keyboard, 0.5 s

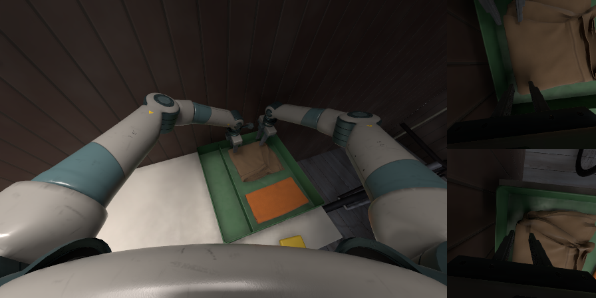R 229 746 593, -8 99 6, 29 8 -95, 40. L 63 744 536, 5 99 10, 29 8 -95, 40. Base. Head 0 54. Camera 814, 0 82 58, 100 0 0

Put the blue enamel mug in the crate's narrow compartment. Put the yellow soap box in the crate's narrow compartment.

R> d4 r44 s13 i1 j1 L> d4 r44 s14 i1
